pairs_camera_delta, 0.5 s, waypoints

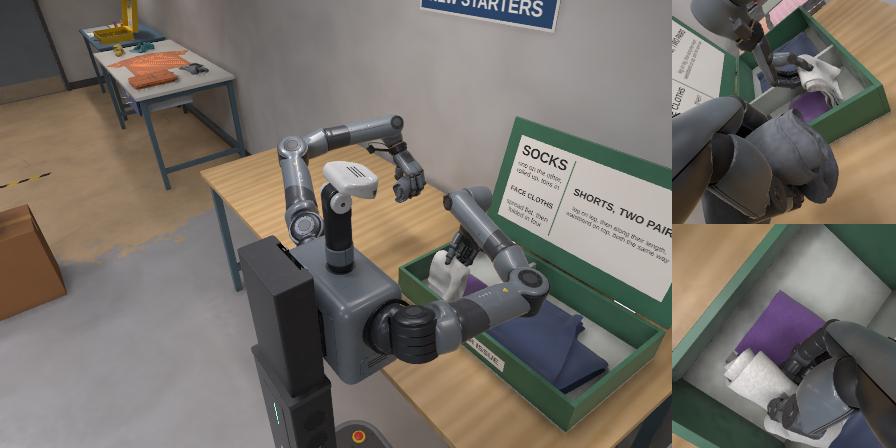R 353 117 1445, -55 83 11, 64 33 69, 7, tips 18 37 123, 25 60 124, 6 61 124, -13 56 121. L 244 -110 1600, 7 82 56, -65 -39 65, 25, tips 17 -27 123, 25 -68 124, 6 -68 124, -14 -63 121. Base. Camera 1076, -6 -83 -56

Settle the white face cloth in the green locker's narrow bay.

R: position x=+49 y=+18 z=+48 rotation rx=+0.8 ry=+0.1 rz=-0.8 grip=-7 thumb thumb_x=+1 thumb_y=+12 thumb_z=-4 index index_x=-1 index_y=-7 index_z=-3 middle middle_x=+0 middle_y=-4 middle_z=-2 ring ring_x=+0 ring_y=+0 ring_z=+0 | L: position x=+0 y=+0 z=+0 grip=-1 thumb thumb_x=+0 thumb_y=+0 thumb_z=+0 index index_x=+0 index_y=+0 index_z=+0 middle middle_x=+0 middle_y=+0 middle_z=+0 ring ring_x=+0 ring_y=+0 ring_z=+0 | base forward=+0 left=+0 turn_left=+0.0
